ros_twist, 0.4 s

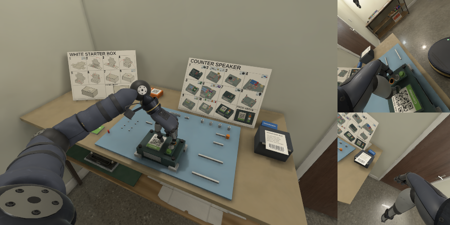R 500 -304 312, 0 0 -100, 100 0 0, 96, tips 15 -12 123, 21 106 124, 4 106 125, -13 107 122, -28 104 102. L 479 288 94, 0 0 -100, -16 99 0, 13, tips 15 -27 124, 15 -67 125, 6 -43 72, -10 -40 66, -22 -40 58. Base. Head 33 37. Camera 123 48 559, 67 43 -60, 54 -84 0

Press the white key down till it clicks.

right_twist: {linear: {x: 0.000, y: 0.000, z: 0.000}, angular: {x: 0.00, y: 0.00, z: 0.00}}
right_gripper: {position: 0.096}
right_thumb: {thumb_x: 0.000, thumb_y: 0.000, thumb_z: 0.000}
right_index: {index_x: 0.000, index_y: 0.000, index_z: 0.000}
right_middle: {middle_x: 0.000, middle_y: 0.000, middle_z: 0.000}
right_ring: {ring_x: 0.000, ring_y: 0.000, ring_z: 0.000}
right_little: {little_x: 0.000, little_y: 0.000, little_z: 0.000}
left_twist: {linear: {x: 0.002, y: 0.002, z: -0.031}, angular: {x: 0.01, y: 0.01, z: 0.00}}
left_gripper: {position: 0.013}
left_thumb: {thumb_x: 0.000, thumb_y: 0.000, thumb_z: 0.000}
left_index: {index_x: 0.000, index_y: 0.000, index_z: 0.000}
left_middle: {middle_x: 0.001, middle_y: 0.000, middle_z: 0.003}
left_ring: {ring_x: 0.000, ring_y: 0.000, ring_z: 0.000}
left_little: {little_x: 0.000, little_y: 0.000, little_z: 0.000}
cmd_vel: {linear: {x: 0.000, y: 0.000}, angular: {z: 0.000}}
head: {pan: 0.00, tilt: 0.00}
